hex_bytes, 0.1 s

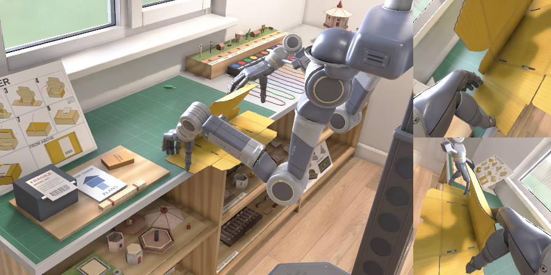R 187 687 1469, -19 98 -9, -93 -21 -32, 96, tips 15 -14 122, 21 112 121, 4 108 124, -13 109 121, -28 104 103. L -30 795 1231, -1 100 1, 42 2 -91, 80, tips 15 1 124, 21 -94 125, 4 -95 126, -12 -94 122, -27 -94 107. Base. Camera 1572, 3 50 86, 100 -6 0

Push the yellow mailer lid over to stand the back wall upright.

7C97C18BB85980272F0008008008007FC7F180980080080080080080080080080080080080080080080051B80080080080080080080B8107FA800800800800800800800800800
